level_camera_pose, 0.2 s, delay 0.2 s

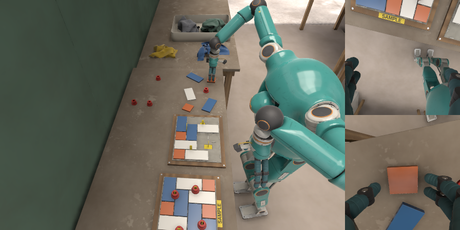R 218 953 1273, 0 100 0, -23 0 -97, 66, tips 0 -42 145, 12 41 147, -12 41 147. L 240 711 432, 0 100 0, -9 0 100, 126, tips 0 75 145, 12 -74 147, -12 -74 147. Base. Camera 995, -4 72 69, 100 5 0
R554738568500600500477500403066t500500500i500500500m500500500 L560678358500600500491500600126t500500500i500500500m500500500 B500500500

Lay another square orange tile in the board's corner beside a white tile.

R554744568503600499477500403062t500501500i500498500m500498500
